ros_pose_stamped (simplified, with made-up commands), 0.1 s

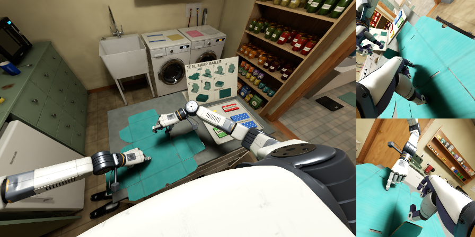R 466 -68 109, 3 52 -85, 4 85 52, 30, tips 16 15 107, 16 78 107, 6 43 74, -10 40 66, -21 39 60. L 387 85 14, 18 1 -98, -4 100 0, 68, tips 16 10 123, 15 -103 124, 6 -44 75, -10 -40 66, -22 -39 60. Base. Head -23 53. Camera 116 -29 683, 56 -23 -80, -39 -92 0
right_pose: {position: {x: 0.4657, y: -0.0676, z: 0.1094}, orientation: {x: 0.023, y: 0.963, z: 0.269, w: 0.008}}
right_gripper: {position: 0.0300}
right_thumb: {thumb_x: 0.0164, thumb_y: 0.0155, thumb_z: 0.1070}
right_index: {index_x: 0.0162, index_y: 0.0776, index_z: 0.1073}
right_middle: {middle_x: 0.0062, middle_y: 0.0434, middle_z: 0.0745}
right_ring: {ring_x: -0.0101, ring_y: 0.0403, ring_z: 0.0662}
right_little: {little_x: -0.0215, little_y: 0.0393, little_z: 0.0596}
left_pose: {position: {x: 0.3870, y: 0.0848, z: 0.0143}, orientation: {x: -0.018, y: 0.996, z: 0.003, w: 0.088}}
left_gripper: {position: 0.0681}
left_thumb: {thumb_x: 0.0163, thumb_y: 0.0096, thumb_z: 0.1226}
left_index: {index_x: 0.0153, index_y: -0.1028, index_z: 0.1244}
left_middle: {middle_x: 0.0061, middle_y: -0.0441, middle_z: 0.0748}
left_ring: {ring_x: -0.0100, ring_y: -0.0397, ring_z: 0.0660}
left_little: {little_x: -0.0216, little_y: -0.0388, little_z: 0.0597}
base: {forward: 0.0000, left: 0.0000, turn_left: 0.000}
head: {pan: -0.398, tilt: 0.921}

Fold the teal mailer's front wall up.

right_pose: {position: {x: 0.4641, y: -0.0706, z: 0.1120}, orientation: {x: 0.027, y: 0.965, z: 0.259, w: 0.008}}
right_gripper: {position: 0.0291}
right_thumb: {thumb_x: 0.0158, thumb_y: 0.0165, thumb_z: 0.1070}
right_middle: {middle_x: 0.0061, middle_y: 0.0434, middle_z: 0.0739}
right_ring: {ring_x: -0.0101, ring_y: 0.0404, ring_z: 0.0662}
right_little: {little_x: -0.0212, little_y: 0.0393, little_z: 0.0598}
left_pose: {position: {x: 0.3871, y: 0.0894, z: 0.0033}, orientation: {x: -0.019, y: 0.996, z: 0.017, w: 0.085}}
left_gripper: {position: 0.0531}
left_thumb: {thumb_x: 0.0176, thumb_y: 0.0077, thumb_z: 0.1231}
left_index: {index_x: 0.0178, index_y: -0.0915, index_z: 0.1268}
left_middle: {middle_x: 0.0064, middle_y: -0.0437, middle_z: 0.0749}
left_ring: {ring_x: -0.0101, ring_y: -0.0399, ring_z: 0.0666}
left_little: {little_x: -0.0214, little_y: -0.0388, little_z: 0.0596}
base: {forward: 0.0000, left: -0.0001, turn_left: 0.000}
head: {pan: -0.400, tilt: 0.920}
